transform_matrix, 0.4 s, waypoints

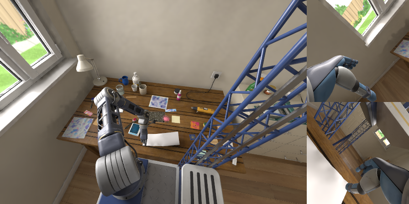R 192 -410 65, -4 20 -98, -16 96 21, 26, tips 13 13 105, 13 66 105, 5 36 62, -8 34 55. L 623 -100 595, 0 0 -100, -100 0 0, 81, tips 13 10 103, 18 -89 104, 3 -89 105, -11 -90 102. Camera 75 -77 964, 11 -63 -77, -99 -17 0
right matrix: -0.986 -0.164 -0.040 0.192 -0.169 0.965 0.202 -0.410 0.005 0.205 -0.979 0.065; gripper: 0.026; thumb: 0.013 0.013 0.105; index: 0.013 0.066 0.105; middle: 0.005 0.036 0.062; ring: -0.008 0.034 0.055
left matrix: -0.001 -1.000 -0.002 0.623 -1.000 0.001 0.001 -0.100 -0.001 0.002 -1.000 0.595; gripper: 0.081; thumb: 0.013 0.010 0.103; index: 0.018 -0.089 0.104; middle: 0.003 -0.089 0.105; ring: -0.011 -0.090 0.102

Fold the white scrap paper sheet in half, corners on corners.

right matrix: -0.987 -0.155 -0.040 0.126 -0.160 0.966 0.202 -0.421 0.007 0.206 -0.979 0.065; gripper: 0.021; thumb: 0.013 0.018 0.105; index: 0.013 0.062 0.105
left matrix: -0.001 -1.000 -0.001 0.623 -1.000 0.001 0.000 -0.100 0.000 0.001 -1.000 0.596
